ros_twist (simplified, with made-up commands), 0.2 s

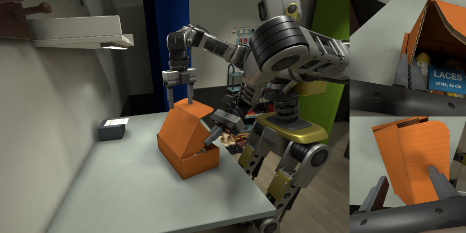R 459 3 223, 0 0 -100, -97 -24 0, 70. L 408 122 114, 83 18 -53, 20 -98 -1, 2. Base. Camera 617 600 412, -20 -91 -36, -97 24 -7

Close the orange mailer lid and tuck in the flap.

right_twist: {linear: {x: -0.010, y: -0.004, z: -0.111}, angular: {x: 0.00, y: -0.05, z: 0.04}}
right_gripper: {position: 0.066}
left_twist: {linear: {x: 0.000, y: 0.000, z: 0.000}, angular: {x: 0.00, y: 0.00, z: 0.00}}
left_gripper: {position: 0.000}
cmd_vel: {linear: {x: 0.000, y: 0.000}, angular: {z: 0.00}}
